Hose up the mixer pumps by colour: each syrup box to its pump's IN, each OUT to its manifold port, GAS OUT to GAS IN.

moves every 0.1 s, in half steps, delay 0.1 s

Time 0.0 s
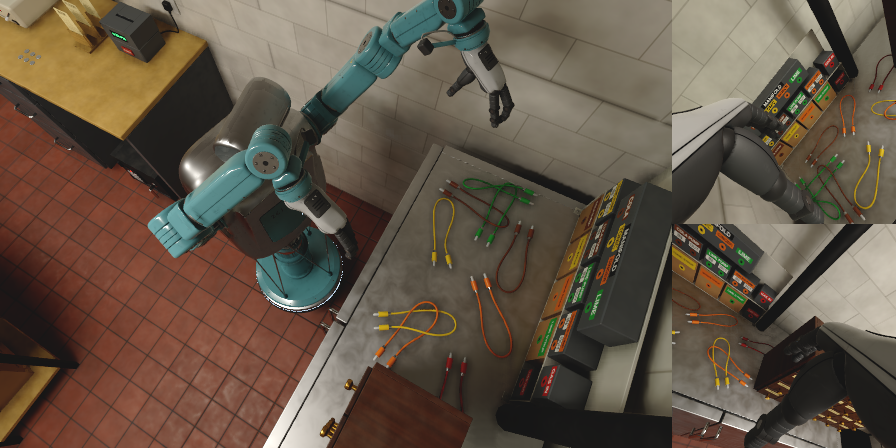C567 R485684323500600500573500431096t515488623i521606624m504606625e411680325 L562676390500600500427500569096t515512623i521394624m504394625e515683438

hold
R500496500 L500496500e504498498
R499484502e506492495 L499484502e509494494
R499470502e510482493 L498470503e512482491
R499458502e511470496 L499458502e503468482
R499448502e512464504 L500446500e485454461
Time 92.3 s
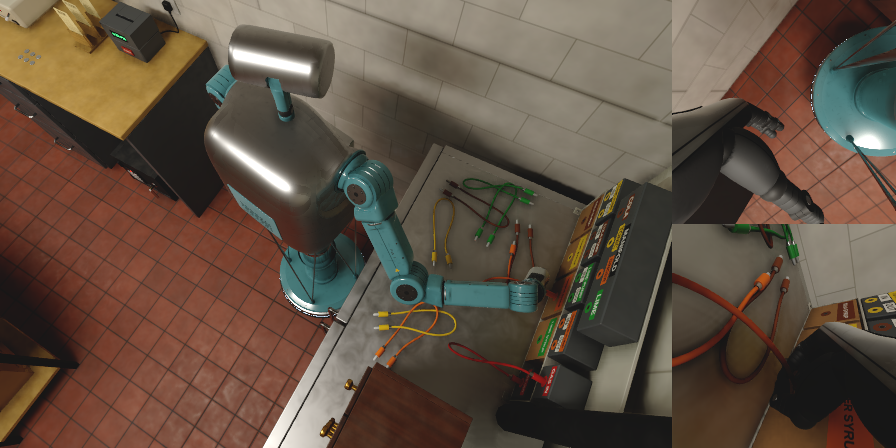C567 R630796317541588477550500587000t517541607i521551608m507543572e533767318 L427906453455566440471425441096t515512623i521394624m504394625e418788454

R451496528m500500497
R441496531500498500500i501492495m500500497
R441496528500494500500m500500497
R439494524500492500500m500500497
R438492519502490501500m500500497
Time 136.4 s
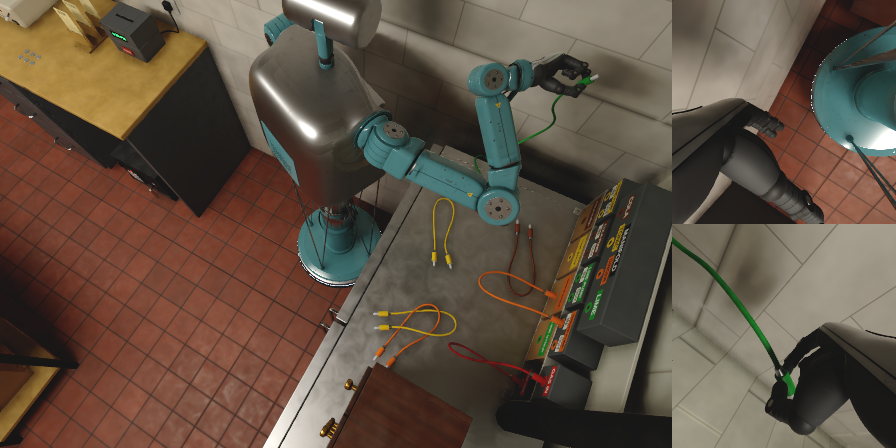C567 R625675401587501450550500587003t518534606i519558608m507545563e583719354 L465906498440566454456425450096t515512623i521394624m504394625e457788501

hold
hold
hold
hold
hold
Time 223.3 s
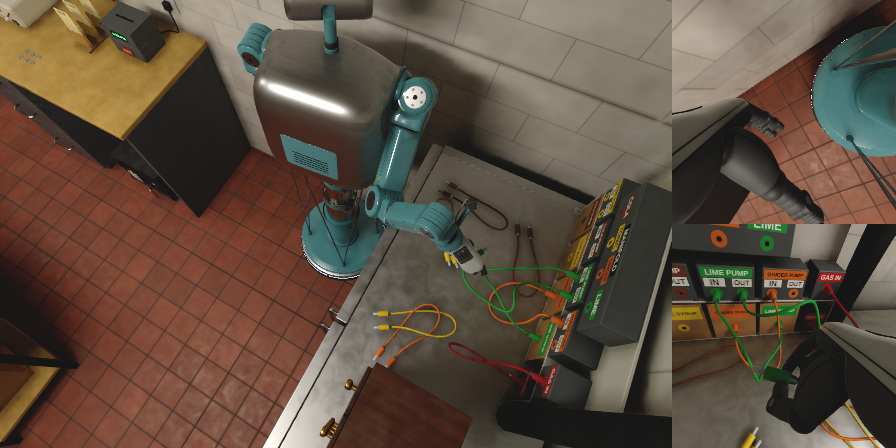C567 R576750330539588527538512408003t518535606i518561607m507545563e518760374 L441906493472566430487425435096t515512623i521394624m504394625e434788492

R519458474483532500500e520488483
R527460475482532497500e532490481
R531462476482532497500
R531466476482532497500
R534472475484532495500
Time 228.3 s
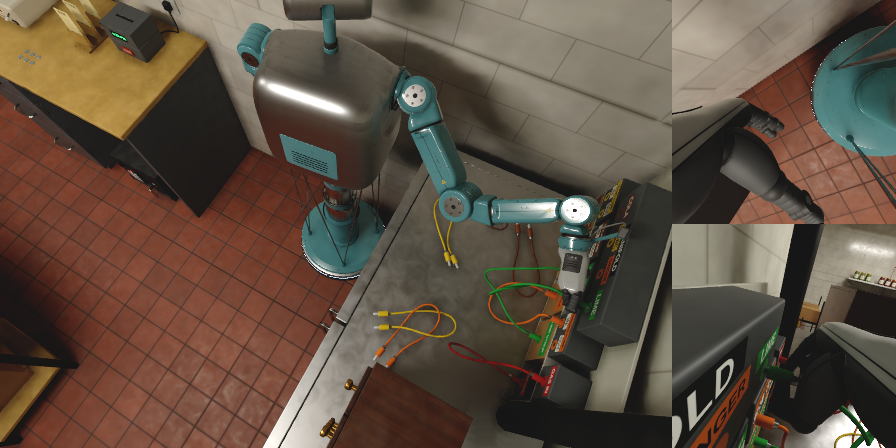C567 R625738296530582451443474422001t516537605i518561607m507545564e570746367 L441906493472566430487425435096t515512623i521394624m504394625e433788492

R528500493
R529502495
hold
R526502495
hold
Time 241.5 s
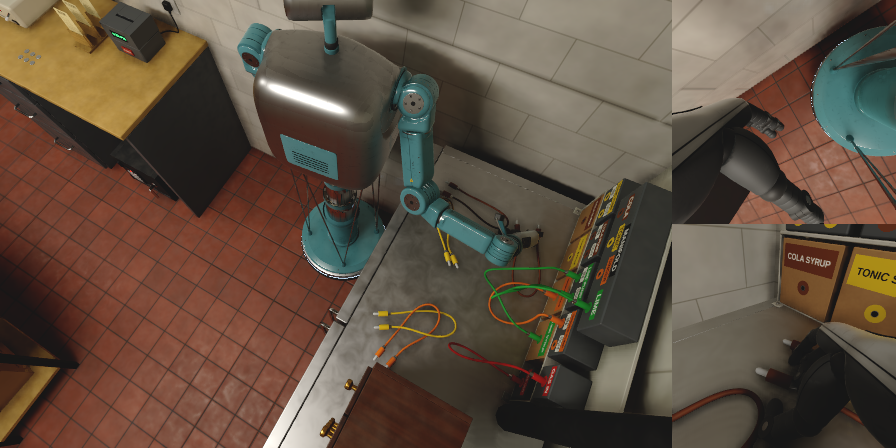C567 R627805369505581559600500491031t516515607i516579607m506543574e548776387 L441906493472566430487425435096t515512623i521394624m504394625e433788492

R500504500500504500500t501510499i501489501
R500504500500504500500t501512500i501489501
R500504500t500505499i500496499m500500499
R500506500t501512496i502489495m500500497
Rt503520491i504481489m500500497
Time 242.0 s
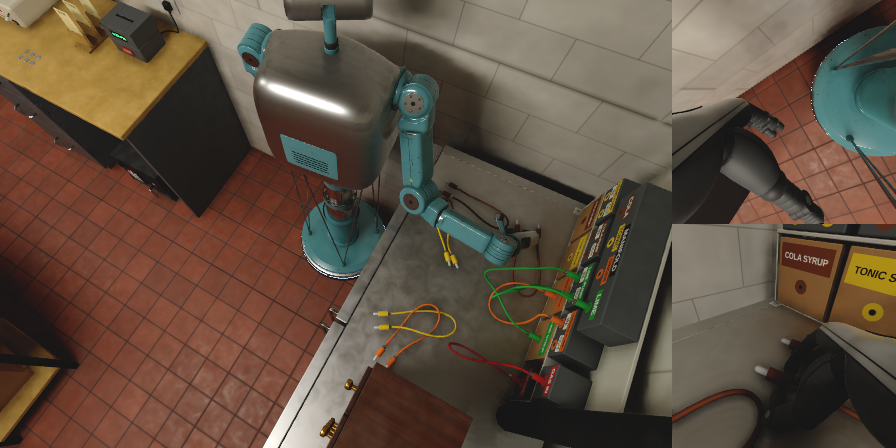C567 R627806369507581558599500489013t516528605i517567606m506543572e548777388 L441906493472566430487425435096t515512623i521394624m504394625e433788492

R502504501t503523489i504479488m500500497
R500504500t503518492i503485493m500500497
Rt502514494i502487495m500500497
R500502500t501510496i501489497m500500497
Rt501505498i501493498m500500497
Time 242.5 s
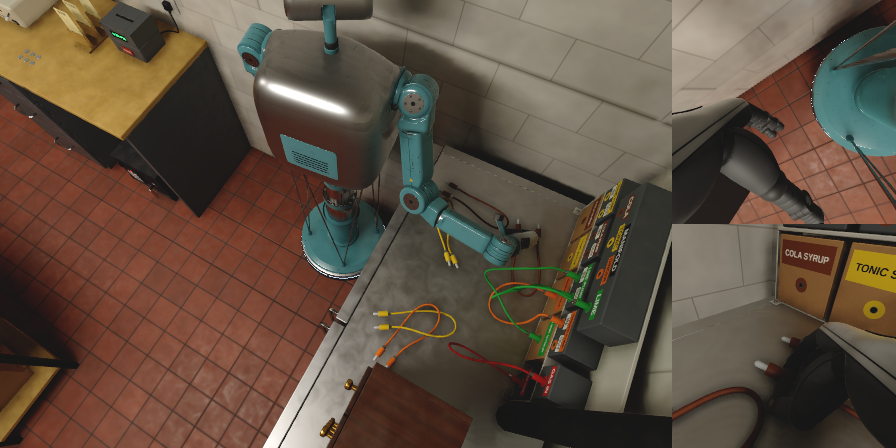C567 R627806369507581558599500489001t518536604i520561606m507544568e548777388 L441906493472566430487425435096t515512623i521394624m504394625e433788492

Rt500501499i498496499m500500497
Rt500497500i499501500m500500497
Rt500499500i500499500m500500497
Rt500504498i501495498m500501498
R500498500t500508497i501492497
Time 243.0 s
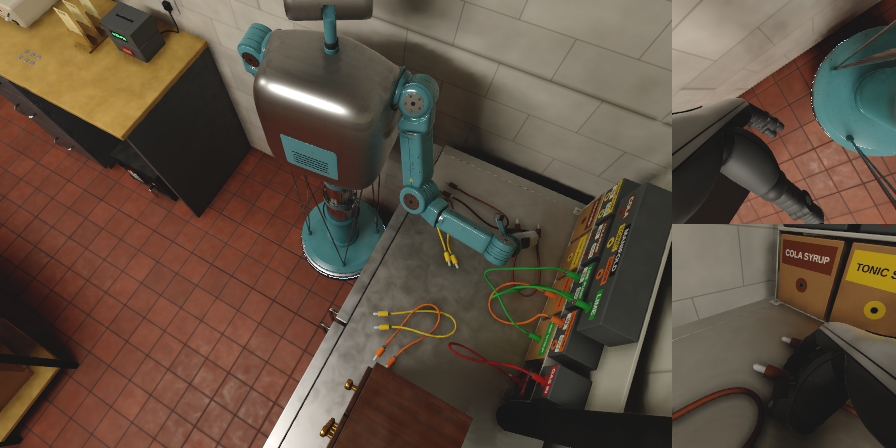C567 R627806369507581558599500489003t518534604i518561606m507544563e548777388 L441906493472566430487425435096t515512623i521394624m504394625e433788492

R500492500
R500480500t501511496i502490496m500501500
R500468500
R500458500i502489496
R500454500t501511495
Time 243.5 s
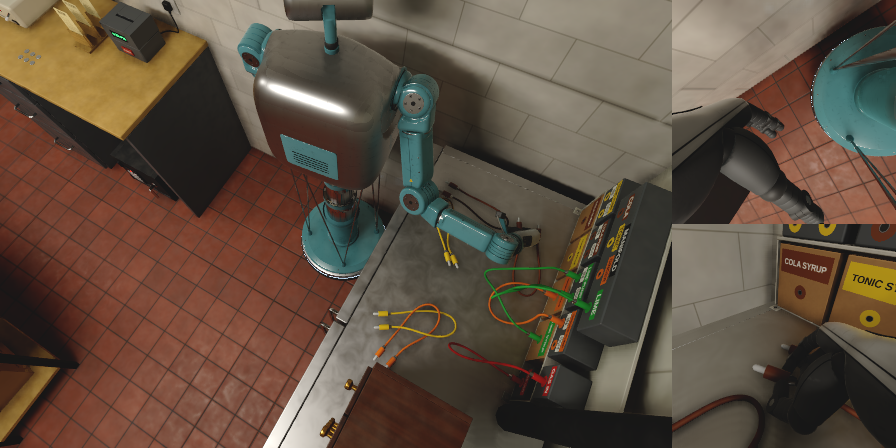C567 R627800369507581558599500489003t518535605i519560607m507545563e547776387 L441906493472566430487425435096t515512623i521394624m504394625e433788492

R500462500
R500480500
hold
hold
hold
R488466503500504500500t501512494i502488493
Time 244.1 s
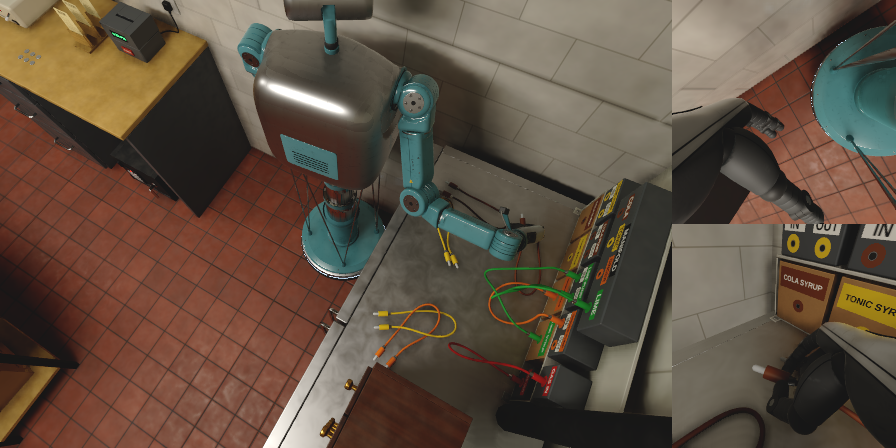C567 R627795369506581558599500489003t518535605i519560607m507545563e547775385 L441906493472566430487425435096t515512623i521394624m504394625e433788492

R476434509500508503500t501513493i502487492
R470428510501518506500t502515492i503486492
R470440510501528508500e477508510
R473446509503536510500
R473450509503536510500
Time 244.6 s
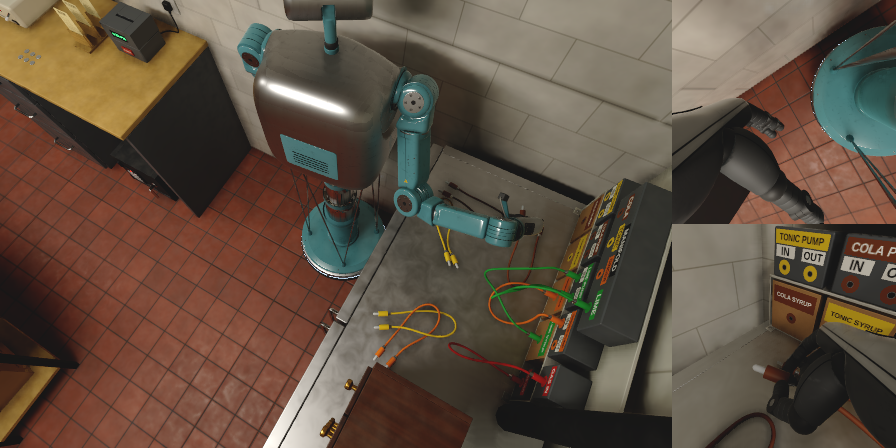C567 R621780371512581557596504473002t518535605i518560607m507545563e541776386 L441906493472566430487425435096t515512623i521394624m504394625e433788492

R471452508504536508500
R470454510502536507500
R472456511502536507500
R473456512504536505500
R481456516505538504500
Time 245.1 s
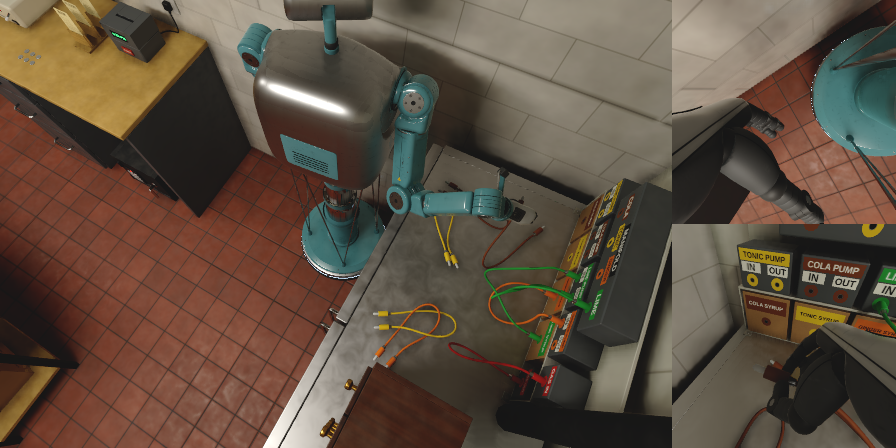C567 R615769373525581553583511445002t518535605i518560607m507545563e537777388 L441906493472566430487425435096t515512623i521394624m504394625e434788492

R491462518506538505500e502494491
R514478518506536505500e505490484
R532498517508534506500
R542510514510534507500
R543518513510536507500
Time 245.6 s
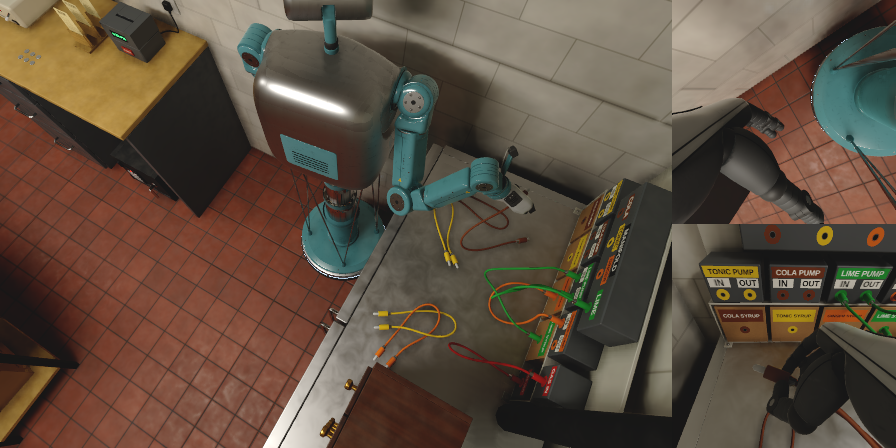C567 R617762378539580546556519420002t518535605i518560607m507545563e541776386 L441906493472566430487425435096t515512623i521394624m504394625e433788492

R542522511510536507500
R537524511511536506500
R534526511511536506500e522498501
R536528512511534506500e510488483
R534532511511536506500e512488484
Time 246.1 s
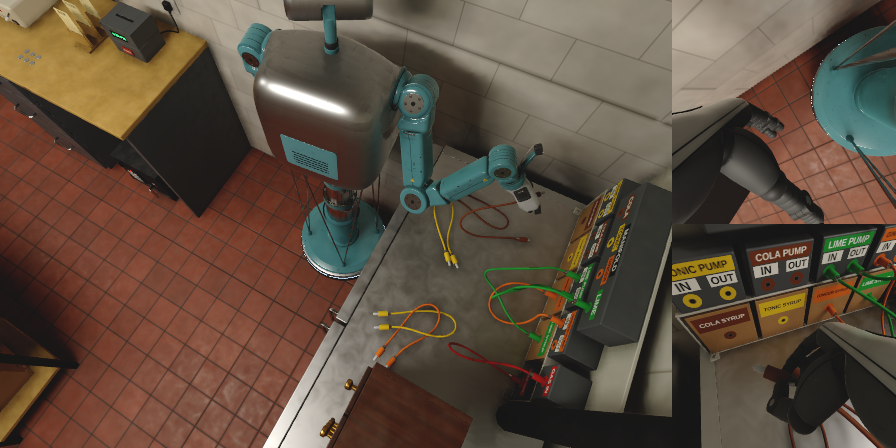C567 R628768380548578539526530408002t518535605i518560607m507545563e548776387 L441906493472566430487425435096t515512623i521394624m504394625e433788492

R532532511509536504500e525498504
R533534513509536504500e531508521
R533536513510536503500e533512530
R533536513510536500500e531514531
R532538511508536499500
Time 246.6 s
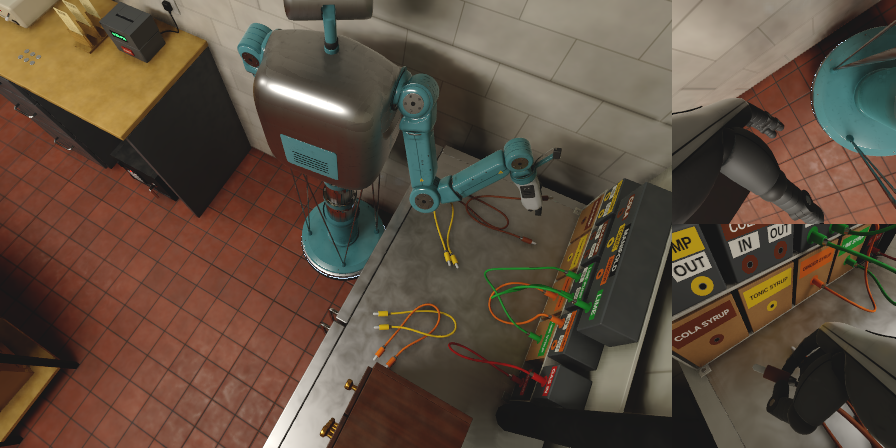C567 R636776383556577530497538408002t518535605i518560607m507545563e554777390 L441906493472566430487425435096t515512623i521394624m504394625e434788492

R534538508508536499500
R538538506508536499500
R542538504508536499500e539508547
R544536501510536497500
R549536495510532497500
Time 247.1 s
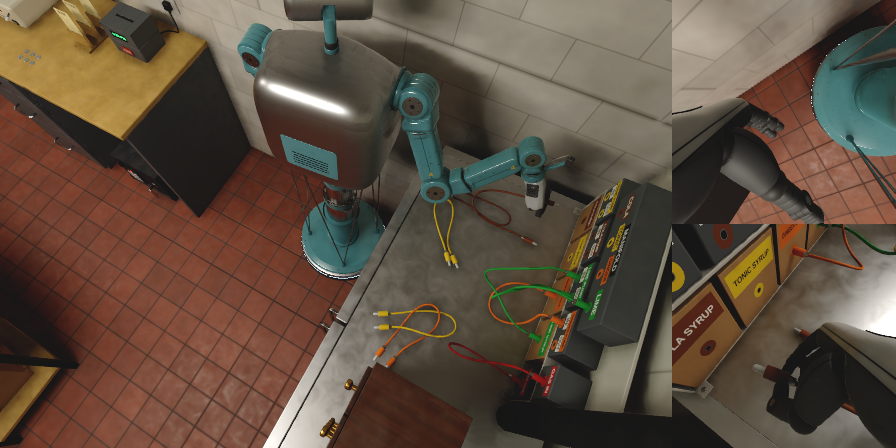C567 R648787384565574514465546419002t518535605i518560607m507545563e566780403 L441906493472566430487425435096t515512623i521394624m504394625e433788492

R557532488507526498500
R560528480503516500500
R555520477
R532510484
R510502493
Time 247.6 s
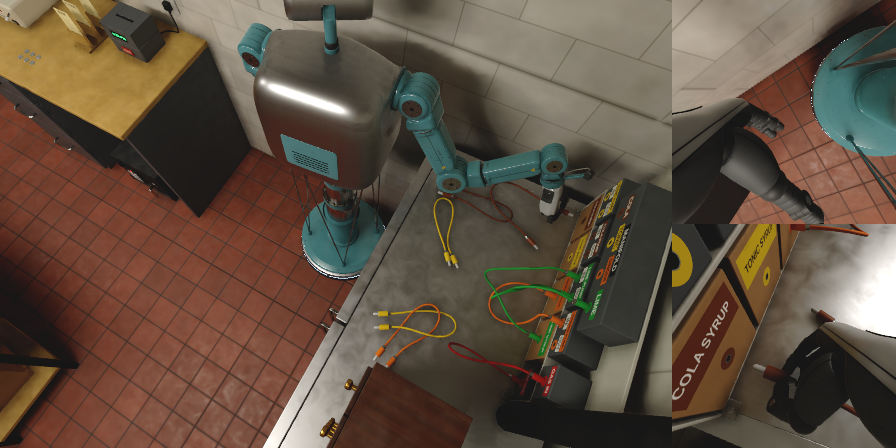C567 R662795379568573506453550427002t518535605i518560607m507545563e577776406 L441906493472566430487425435096t515512623i521394624m504394625e433788492

hold
hold
R509498494500496497500e498496489
R517498488498494496500
R518498486
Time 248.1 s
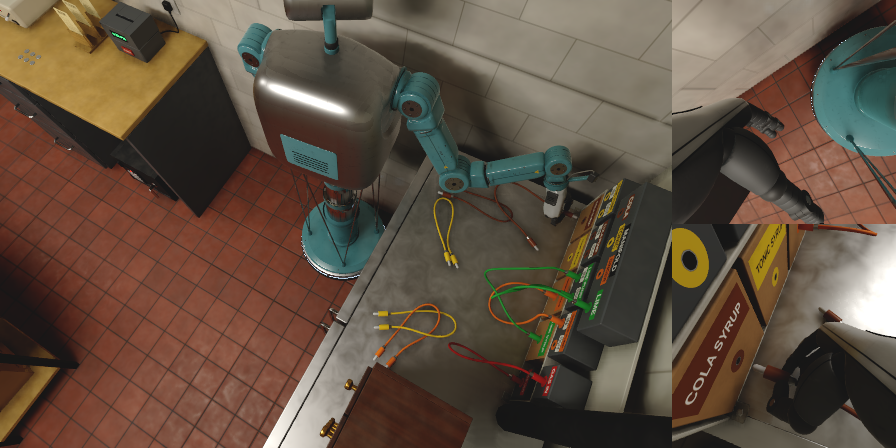C567 R664794379568573507454550427002t518535605i518560607m507545563e577776405 L441906493472566430487425435096t515512623i521394624m504394625e433788492

R514498491
R512498494
R509500494
R505498496
R502496497
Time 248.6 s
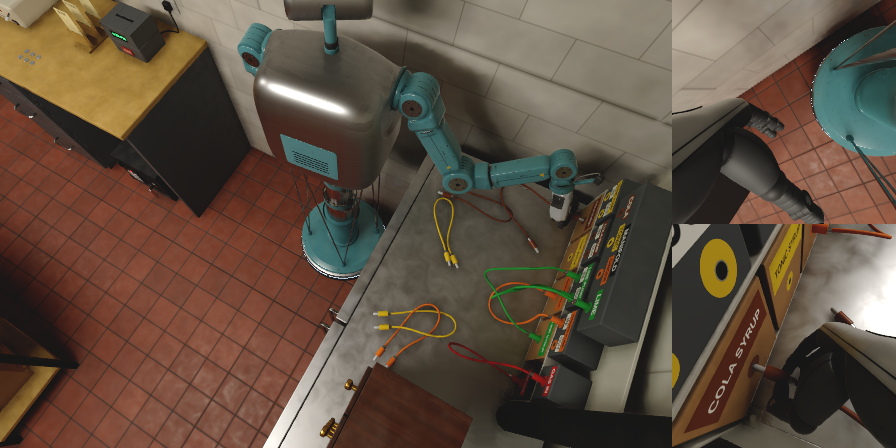C567 R667794376569572508456550426002t518535605i518560607m507545563e579774404 L441906493472566430487425435096t515512623i521394624m504394625e433788492

R502496497
R504494495
R502496497
R504500498
hold
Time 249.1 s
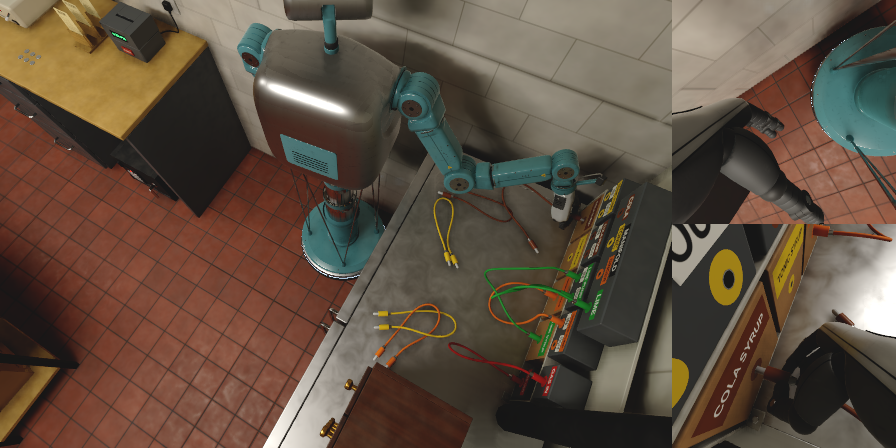C567 R668793375569572508456550426002t517535605i518560607m507545563e580773403 L441906493472566430487425435096t515512623i521394624m504394625e433788492

hold
R503500500t502514493
hold
R504500498t502517491i503483490
R510498497t503522487i505479486
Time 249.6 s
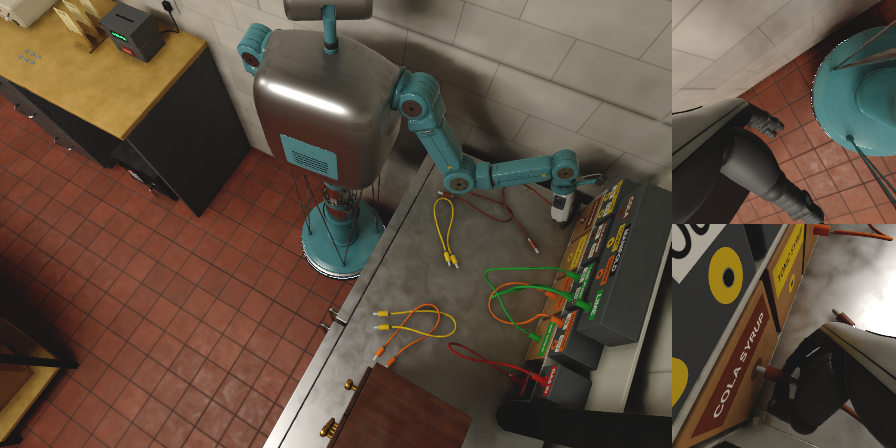C567 R668794375569572507456550426002t517535605i518560607m507545563e580773403 L441906493472566430487425435096t515512623i521394624m504394625e433788492

R515496496t503523486i504478485
R521494496
R524494495t505522486
R521494496i505477484
R524492495
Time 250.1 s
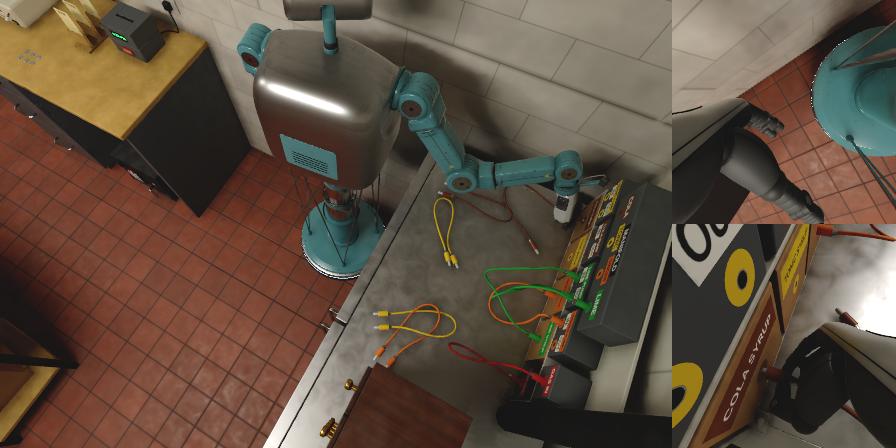C567 R670794375568573507455550426001t515537605i518561607m507545563e582772403 L441906493472566430487425435096t515512623i521394624m504394625e433788492

R526492492
R526492492
hold
hold
hold
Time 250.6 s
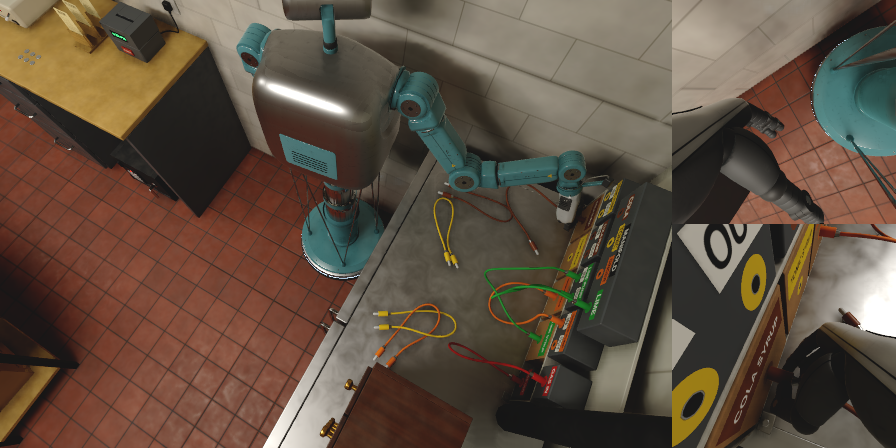C567 R671793374568573507454550426001t514537605i518561608m507545563e583771403 L441906493472566430487425435096t515512623i521394624m504394625e433788492

hold
hold
R508496499t503511494i502487493
R500500500500500500500t501500500i500499500
R500500500t500499500i500501500
